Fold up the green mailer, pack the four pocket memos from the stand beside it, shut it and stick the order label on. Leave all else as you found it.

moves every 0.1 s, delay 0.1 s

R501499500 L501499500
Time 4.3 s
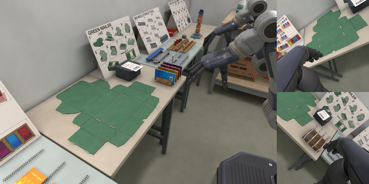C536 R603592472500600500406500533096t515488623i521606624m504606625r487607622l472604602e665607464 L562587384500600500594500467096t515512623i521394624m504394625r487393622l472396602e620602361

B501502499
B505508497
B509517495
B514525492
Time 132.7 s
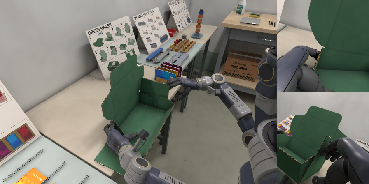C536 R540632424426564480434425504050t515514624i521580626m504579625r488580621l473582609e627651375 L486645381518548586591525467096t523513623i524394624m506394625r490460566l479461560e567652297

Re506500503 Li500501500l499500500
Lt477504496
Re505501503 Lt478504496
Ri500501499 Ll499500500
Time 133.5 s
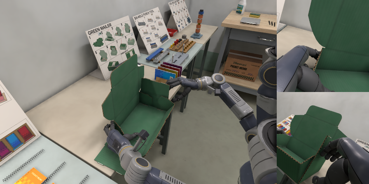C536 R540632424426564480434425504050t515514624i521579625m504579625r488580621l473582609e631651377 L486645381518548586591524467096t522513623i524395624m506394625r490460566l477462560e567652297

Re507499504
Lt474503495
Re508499505 Lt473503495i501501500
Lt473503495l499500500
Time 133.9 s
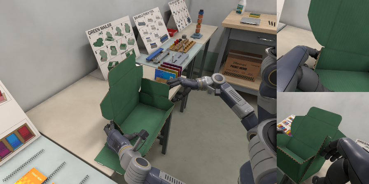C536 R541632424426564480434425504050t515514624i521580625m504579625r488580621l473582609e634651379 L486645382518548586591524467096t522513623i523393624m506394625r490460566l477462559e567652298

Ri500500501e510499506 Lt472503495
R500500499500500501500e512499507
Re512499508 Li501501500
R500500499500500500500e513498509 Lt471502495
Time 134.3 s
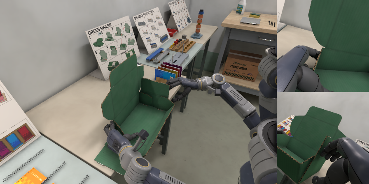C536 R541632424426564480434425504050t515514624i521580626m504579625r488580621l473582609e638650381 L486645381518548586592524467096t521513623i523394624m506394625r490460566l476462559e567652297

Re515496511 Lt471502494
R500500498500501500500i501500500e521494512 Lt470502494
R501500493501506499500e534489508 Lt469501494
R502501487501511498500
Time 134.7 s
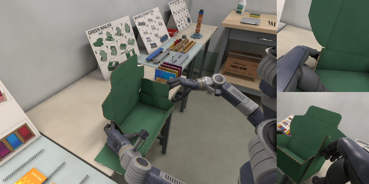C536 R540632424426564481434425505050t515514624i521579626m504579625r488580621l473582609e645649386 L486645382518547586592524468096t521513623i523395625m506394625r490460566l476462559e567652297

R502501487501515497500i500500499
R501500489502516495500 Li501499499l500500501
R501499490502516494500
R500499491502515495500i501500500
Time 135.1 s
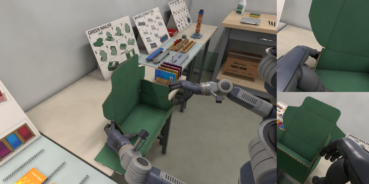C536 R541633420428569499432429518050t515514624i521580625m504579625r488580621l473582609e660642385 L486645382518547586592523468096t520513623i523395625m506394625r490460566l476462560e567652297

R499499491501515496500 Li502498499
R498500491501514496500 Lt469501493i502497498
R497500491502514497500i501499500
R496501491502514498500 Li501496498
